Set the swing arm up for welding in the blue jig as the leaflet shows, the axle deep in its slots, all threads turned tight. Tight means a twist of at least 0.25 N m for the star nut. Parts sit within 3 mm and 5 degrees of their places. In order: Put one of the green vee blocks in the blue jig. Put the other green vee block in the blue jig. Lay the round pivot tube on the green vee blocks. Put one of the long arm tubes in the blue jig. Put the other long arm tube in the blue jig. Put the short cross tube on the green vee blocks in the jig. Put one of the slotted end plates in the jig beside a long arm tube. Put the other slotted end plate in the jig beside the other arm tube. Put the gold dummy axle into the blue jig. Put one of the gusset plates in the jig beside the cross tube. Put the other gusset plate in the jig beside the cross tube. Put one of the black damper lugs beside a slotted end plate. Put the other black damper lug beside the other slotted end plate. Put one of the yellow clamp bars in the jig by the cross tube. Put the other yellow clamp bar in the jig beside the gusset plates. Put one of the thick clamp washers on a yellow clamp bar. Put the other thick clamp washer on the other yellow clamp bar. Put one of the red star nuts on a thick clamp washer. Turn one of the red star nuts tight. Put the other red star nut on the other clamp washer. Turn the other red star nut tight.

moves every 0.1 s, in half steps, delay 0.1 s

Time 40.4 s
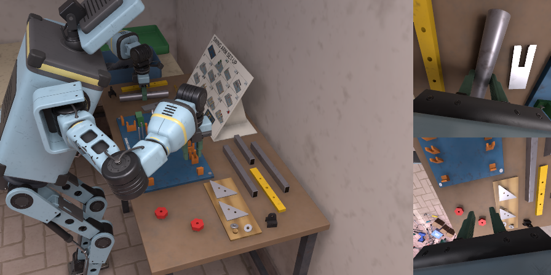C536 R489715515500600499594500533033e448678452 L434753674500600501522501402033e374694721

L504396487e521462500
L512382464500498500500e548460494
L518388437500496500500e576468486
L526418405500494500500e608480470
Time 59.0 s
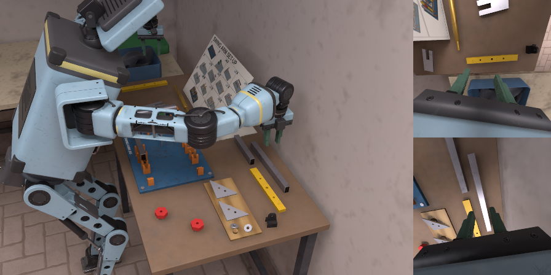C536 R559729551500600499594501534034e496681508 L442715701500600500400500495054e373680727

R501540498
R502568494
R502582494499502497500
R499590496
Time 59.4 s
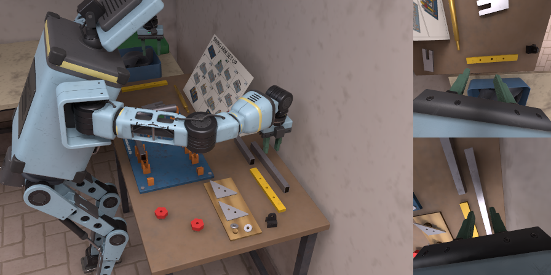C536 R559742550500600499594500534034e495687508 L442715701500600500400500495054e373680727

R501580498
R501560498
R500538500
R500518500
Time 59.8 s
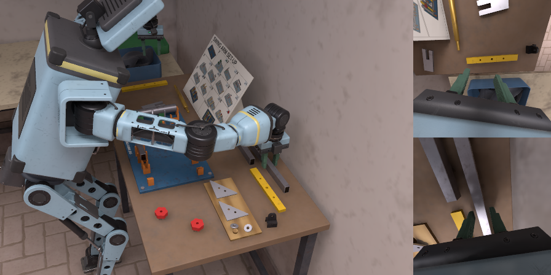C536 R559756550501600498594500534034e494693509 L442715701500600500400500495054e373680727

hold
hold
R500500500500500500466
hold
hold
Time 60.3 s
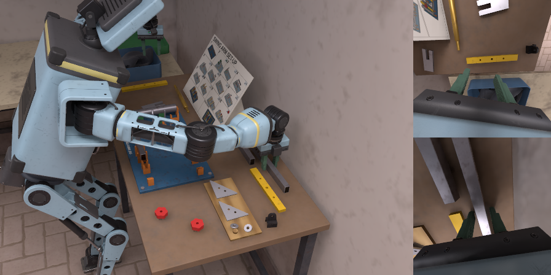C536 R559756550501600498594500534023e494694509 L442715701500600500400500495054e373680727

hold
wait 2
R499484502
R499466502
R499432502
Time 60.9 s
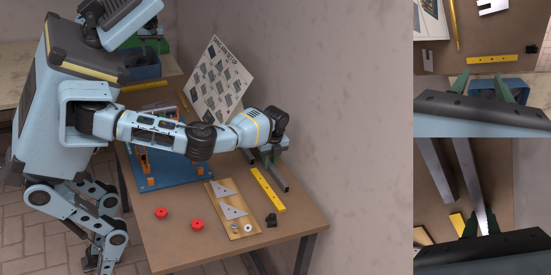C536 R559753550501600498594500534020e495692508 L442715701500600500400500495054e373680727

R493404502
R479386508
R458388514e497448472
R428410523e492458460
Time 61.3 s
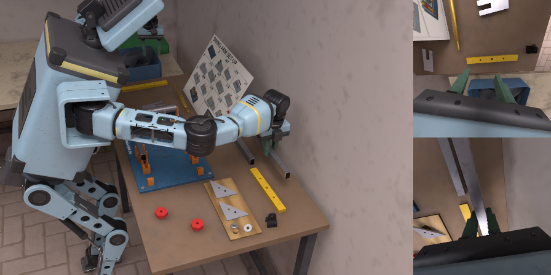C536 R556735551501600498594499533020e494683504 L442715701500600500400500495054e373680727

R402438531
R387470539
R382488546501502503500
R380498552
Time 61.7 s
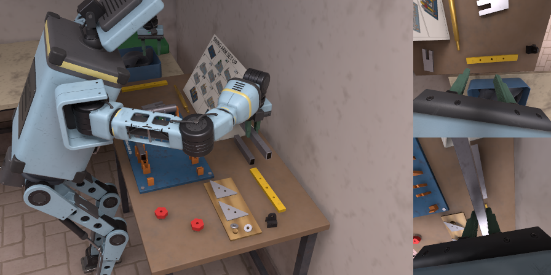C536 R535724559502600499594499533020e492680495 L442715701500600500400500495054e373680727

R382500559
R386500566
R389500570
R392500575499502502500
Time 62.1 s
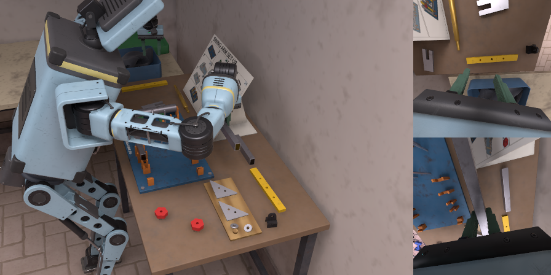C536 R508724573501600499595499532020e493681499 L442715701500600500400500495054e373680727

R393502577e517496566
R395506578e515496572
R400514575
R417542564
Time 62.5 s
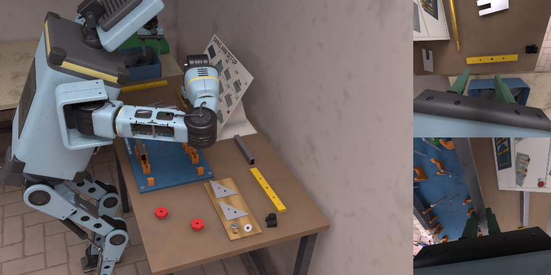C536 R486725590501600499595499531020e496681515 L442715701500600500400500495054e373680727

R437566547501500503500
R464564526
R489546509
R500526500
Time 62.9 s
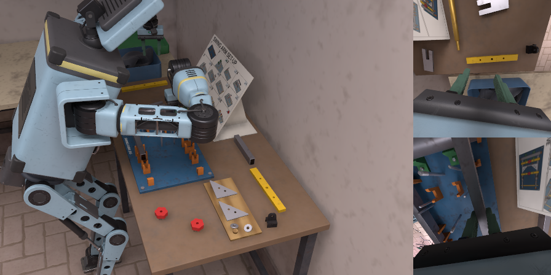C536 R477737596500600499595500531020e496688522 L442715701500600500400500495054e373680727

R501510498
R500502500
hold
hold
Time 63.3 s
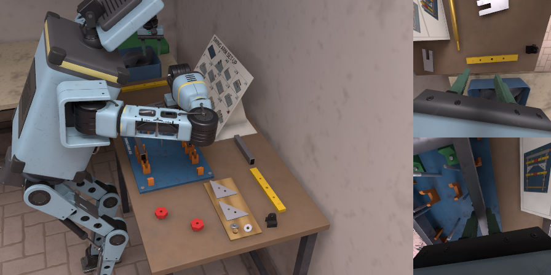C536 R478740596500600499595500531020e496689522 L442715701500600500400500495054e373680727

R500498500
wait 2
R500498500501502498500
R501498503499502497500
R503500503
R501504503
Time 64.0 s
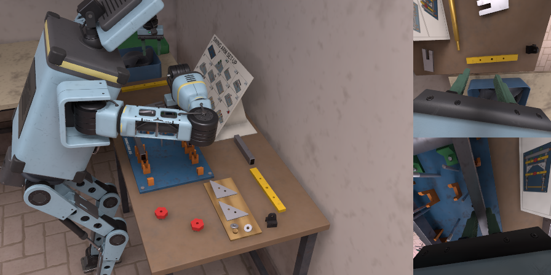C536 R478740597501600499595499531020e496689523 L442715701500600500400500495054e373680727

R500508500
R500510500
R500510500
R500510500
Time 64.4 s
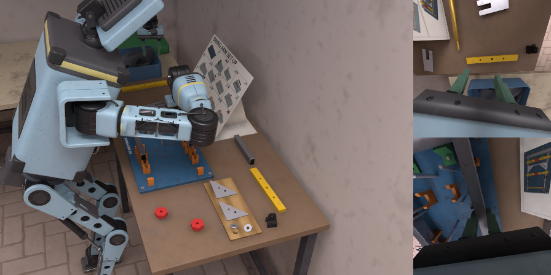C536 R478742597501600499595499531020e496691522 L442715701500600500400500495054e373680727

R500508500
R500508500
R500508500500502500500
R500510500
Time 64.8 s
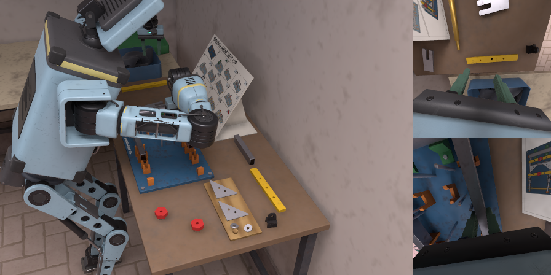C536 R478745596501600498595499531020e496692522 L442715701500600500400500495054e373680727

R500510500
R500510500
hold
R500500500
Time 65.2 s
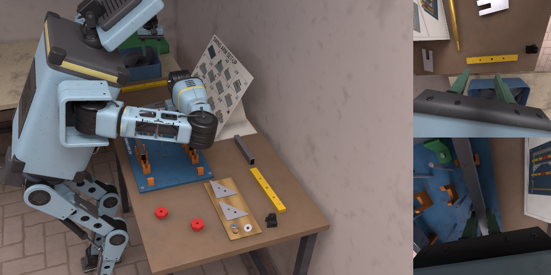C536 R478747596501600498595499531020e496693522 L442715701500600500400500495054e373680727

hold
hold
R500502500500502500510
hold
hold
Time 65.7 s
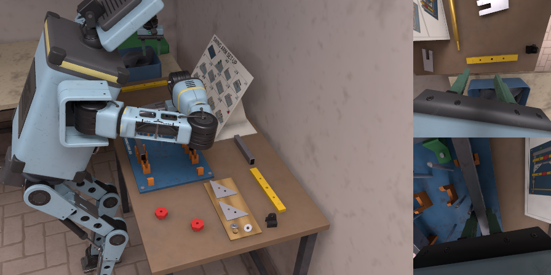C536 R478747596501600499595499530030e496693522 L442715701500600500400500495054e373680727

hold
R500492500
R498478499
R498452499
R500422500
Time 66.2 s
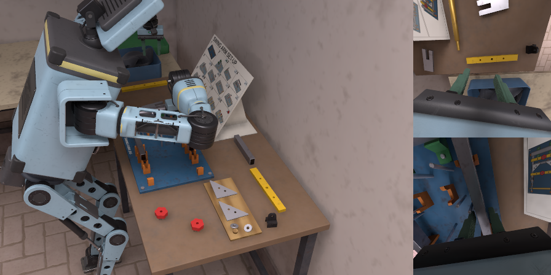C536 R478744596501600499595499530030e496691522 L442715701500600500400500495054e373680727

R512418495500518500500e505448497
R536436486500552500500
R555460478500580500504
R565478475500592500500
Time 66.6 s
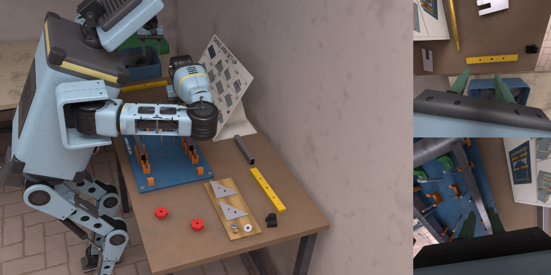C536 R483729595501600499600499505030e497682519 L442715701500600500400500495054e373680727

R567490475500596500500
R567496473500598500500
R567498473500598500500
R567498473500598500500
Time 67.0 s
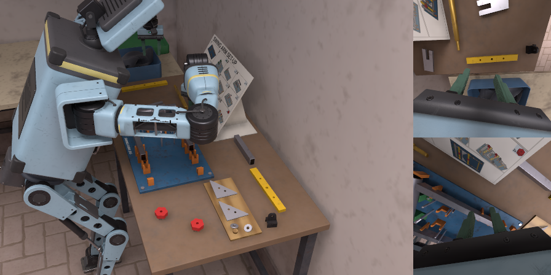C536 R497727589500600498578499438034e496682513 L442715701500600500400500495054e373680727

R567498473501596498500
R565500475501596498500e497494482
R565500475500598500500e498492487
R567500475500596500500
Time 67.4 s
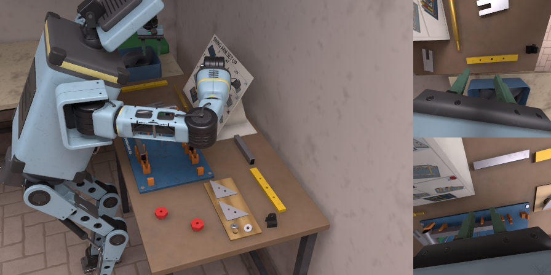C536 R512726583500600498517498401034e496681509 L442715701500600500400500495054e373680727

R567502475500596500500
R565506473500598500500
R565512473500598500500
R567518475500596500500
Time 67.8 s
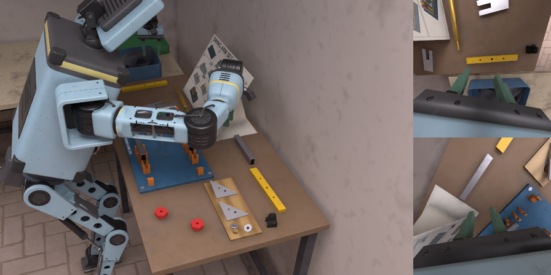C536 R528728577500600499440499420034e495682508 L442715701500600500400500495054e373680727

R562530478500588500500
R552542481500576500500
R537548484498554499500
R520546492499528497500
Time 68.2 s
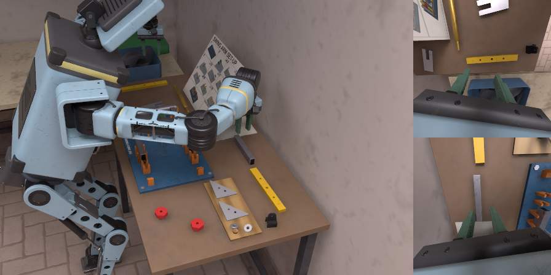C536 R538734573499600499408499462034e496686509 L442715701500600500400500495054e373680727

R507534498
R500518500500502500500
R500506500
R500502500
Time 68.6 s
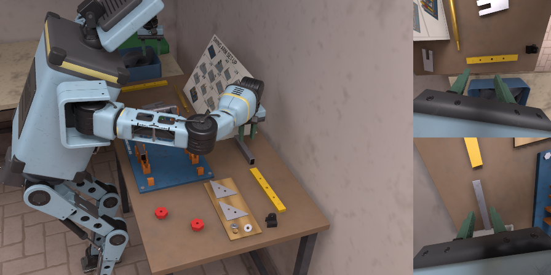C536 R540741572500600498405499469034e495688510 L442715701500600500400500495054e373680727

R500502500
hold
hold
hold
R500516500
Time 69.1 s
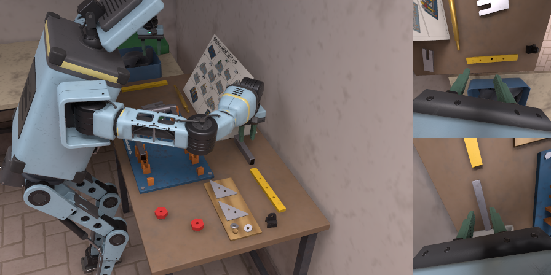C536 R540741572500600498405499469034e495688510 L442715701500600500400500495054e373680727

R501536498
R501556498501500498500
R501564498
R501554498
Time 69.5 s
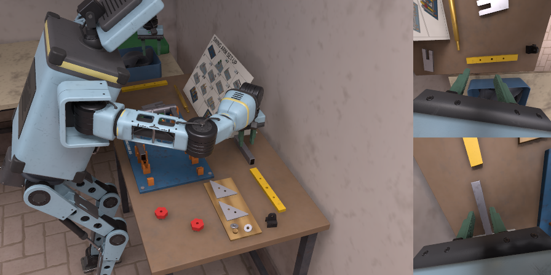C536 R540751571500600499405500469034e495693509 L442715701500600500400500495054e373680727

R500536500
R500516500
R500504500
hold
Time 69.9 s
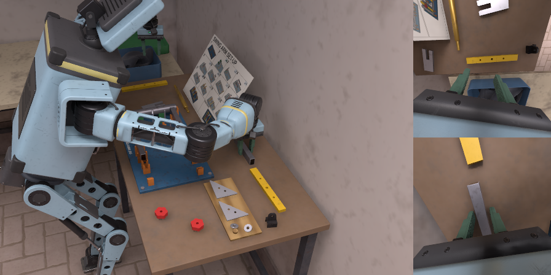C536 R540756571500600499405500468034e494695510 L442715701500600500400500495054e373680727

R500500500502498501466
hold
R500500500500500500500
hold
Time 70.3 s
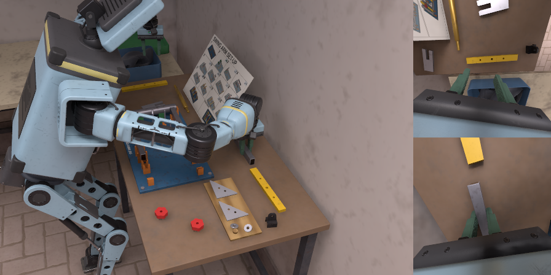C536 R540756571500600499405500468020e494695509 L442715701500600500400500495054e373680727

hold
hold
R500486500 L513506506
R500466500 L531512514
R499432502e504462495 L556524528
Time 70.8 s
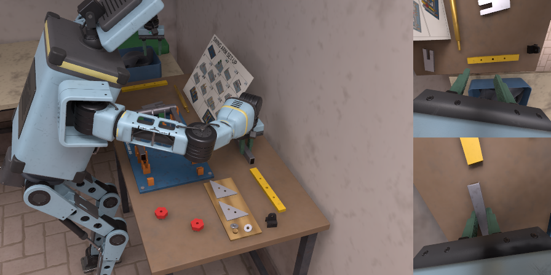C536 R540753571501600499405500468020e495694509 L445716703500600500400500495054e375681727

R494406500500496500500 L580532540
R480388496500486500500 L594538547
R461388490499474502500 L600542549
R432404484499456504500 L601542551
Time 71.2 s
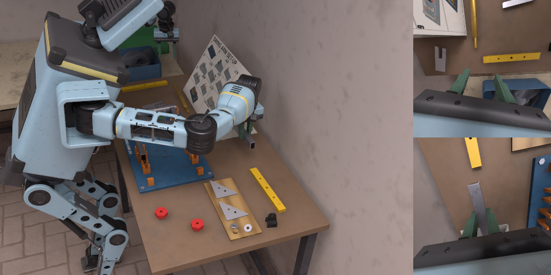C536 R534729570500600499411500455020e495683506 L467725713499600499400499495054e391685726

R404432480498438506500 L603542552
R383466484500426506500 L601544551501502498500e589510472
R375490496500422506500 L600546549e593506465
R377500517500428506500 L592546546
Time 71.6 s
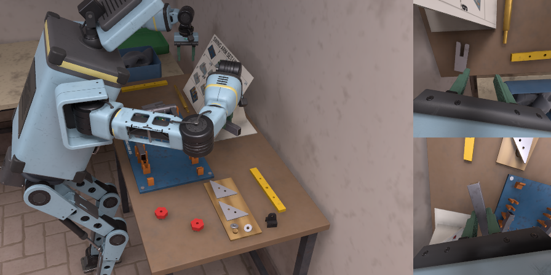C536 R509722568497600498446497416020e492681496 L488734724499600499400499496054e410688719

R381500536502436507500e505500516 L581548541
R382502553501440509500e512500540 L556544528
R387502565502444507500e517502564 L527536515
R388502573502448507500e519504586 L508524507
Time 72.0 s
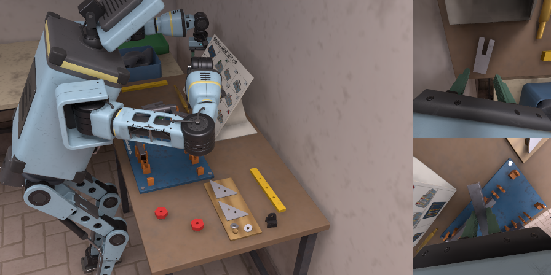C536 R488722578494600497481496402020e495681504 L498742729500600499400499496054e423690712

R393500579503452505500e516504595 L501512503503500499500
R395504580503452505500e510504606 L502504501
R399510579504454506500
R411532568504462506500
